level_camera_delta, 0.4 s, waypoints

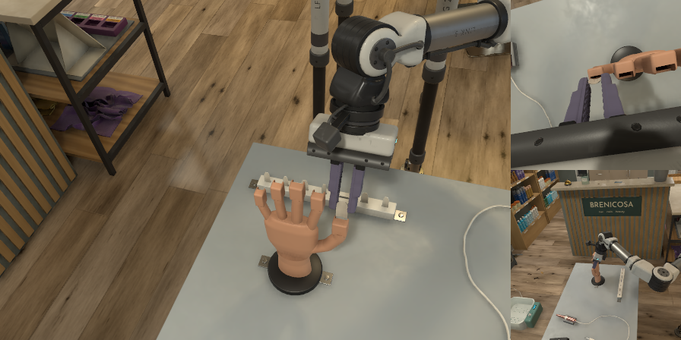R 67 559 413, -13 93 -36, -94 0 35, 16. Camera 780, -8 75 65, 99 11 0

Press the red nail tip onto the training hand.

R499509497500500500484
